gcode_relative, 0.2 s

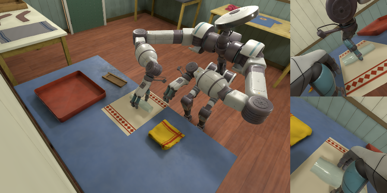R 778 -174 35, 0 0 -100, 100 -3 0, 76, tips 21 10 153, 30 105 155, 6 106 155. L 632 -53 70, 34 -1 -94, -94 2 -34, 43, tips 22 -26 154, 30 -90 155, 5 -90 154. Base. Camera 1374 351 877, -55 -46 -70, -69 72 8

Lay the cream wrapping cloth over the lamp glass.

T1 G91 G1 X0.0 Y-0.1 Z2.0 A0.0 B0.0 C0.0 S75.5
T2 G91 G1 X0.0 Y0.0 Z0.0 A0.0 B0.0 C0.0 S42.8
